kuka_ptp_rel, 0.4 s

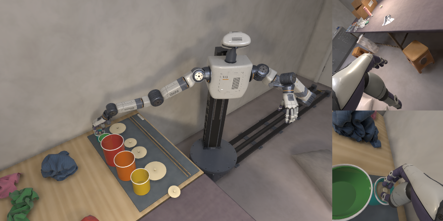R joints 19 61 50 30 2 -53 18, 251 -948 91, -4 -7 -100, 9 -99 6, 14, tips 15 32 124, 24 60 125, 5 62 125, -10 42 57, -22 41 52. L joints 55 53 -23 135 63 -113 53, 441 250 342, 0 0 -100, -100 0 0, 96, tips 15 12 123, 21 -106 124, 4 -106 125, -13 -107 122, -28 -104 102. Torso joints 681. Base. Camera 1499 -494 1253, -78 2 -62, 4 100 -2

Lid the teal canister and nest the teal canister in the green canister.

R: PTP_REL {A1 -0.06, A2 0.17, A3 0.10, A4 0.78, A5 0.11, A6 -0.91, A7 -0.13}
R: GRIP(16.6)
R: SET_index({index_x 0.0, index_y 1.0, index_z 0.0})
R: SET_middle({middle_x 1.0, middle_y 1.0, middle_z 0.1})
R: SET_ring({ring_x 0.1, ring_y 0.0, ring_z 2.7})
R: SET_little({little_x 0.3, little_y -0.5, little_z 3.8})
L: PTP_REL {A1 0.05, A2 -0.04, A3 -0.04, A4 -0.01, A5 -0.02, A6 -0.04, A7 0.01}
